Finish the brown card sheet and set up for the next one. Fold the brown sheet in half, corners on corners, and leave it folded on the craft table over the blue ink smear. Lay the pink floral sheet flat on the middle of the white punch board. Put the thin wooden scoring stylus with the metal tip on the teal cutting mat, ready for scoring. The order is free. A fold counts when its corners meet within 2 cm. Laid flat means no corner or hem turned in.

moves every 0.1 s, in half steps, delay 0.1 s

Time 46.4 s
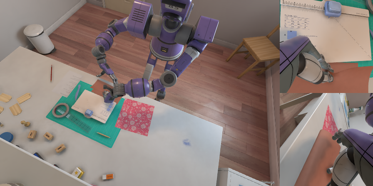C561 R456717389474579444589496454096t515464606i521629607m504631609r488631604e466680496 L453722369455553572523429567000t514463626i521452625m504452626r487453622e554666365

R517528470
R513532482500500500500
R507534497
R507534506
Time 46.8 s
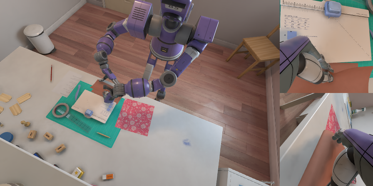C561 R459723384474579444589497455096t515464606i521629607m504631609r488631604e464682491 L453722369455553572523429567000t514463626i521452625m504452626r487453622e554666365

R505532513 L500502500
R505528513
R505524513 L501504502
R506522511 L503504503
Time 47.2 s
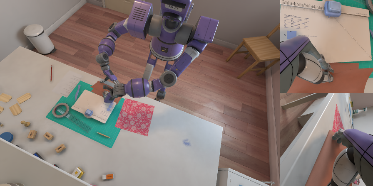C561 R460729386474579444589497455096t514464606i521629607m504631609r488631604e467684492 L453722370455553572523429567000t514463626i521452625m504451626r487453622e554666366

R505520509 L503504503
R502518506t502500501
R501516504t503500501 L501502502
R501514502m501499500
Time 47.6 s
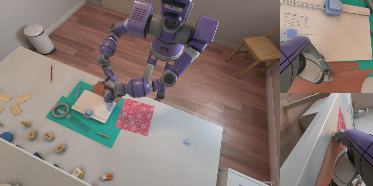C561 R461733387474579444589497455096t512464606i521629607m503631608r488631604e469685493 L453723370455553572523429567000t514463626i521452625m504451626r487453622e554667365

R500514500t504500500
R500510500t504500500
R500506500t504500500i501500500
R500504500
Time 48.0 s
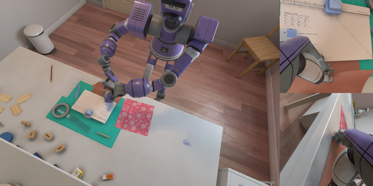C561 R461735388474579444589497455096t514464606i520630607m504630608r488631604e469686493 L453723370455553572523429567000t514463626i521452625m504451626r487453622e554667365

Rt504500500
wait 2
R498502501
R498498501t505500500
R498494501i502500500
R497488499
R497482497m500501500
